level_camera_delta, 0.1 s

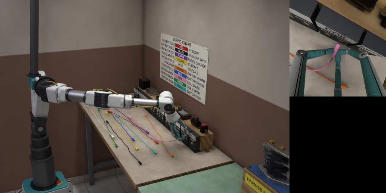R 224 940 1819, 34 93 12, 34 0 -94, 5, tips 0 -18 198, 5 1 200, -1 2 199. Base. Camera 997, 0 34 94, 100 0 0

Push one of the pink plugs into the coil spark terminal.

R512500507500500500521t500518494i470485484m526484486 B500500500
